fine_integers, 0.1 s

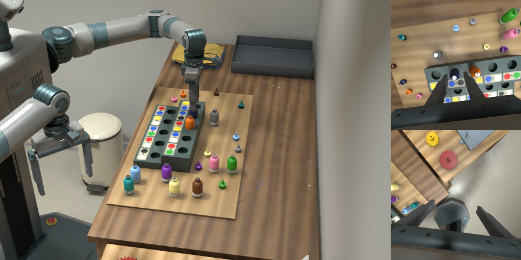R 439 -265 248, 0 0 -100, -54 -84 0, 128. L 535 400 140, 0 0 -100, 25 -97 0, 48. Base. Camera 1209 -1159 1211, -32 75 -57, 92 40 0
43944,-26474,24849,30155,-8778,18,12800,53461,40050,13952,-31162,-3888,-27,4774,0,0,0

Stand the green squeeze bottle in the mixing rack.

43991,-26499,24827,30165,-8781,7,12800,57169,37178,15251,-31150,-3871,10,4774,10,-2,-2
